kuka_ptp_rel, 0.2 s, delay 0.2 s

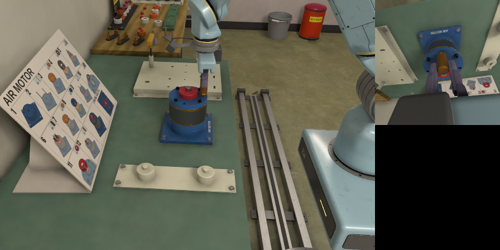R joints 3 31 -31 117 13 46 113, 452 -201 146, 0 0 -100, -8 100 0, 19. Torso joints 585. Base. Camera 463 624 574, 3 -81 -58, -100 -5 2

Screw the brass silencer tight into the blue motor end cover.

PTP_REL {A1 -4.71, A2 1.77, A3 -6.74, A4 1.00, A5 5.16, A6 1.92, A7 16.14}
GRIP(0.0)
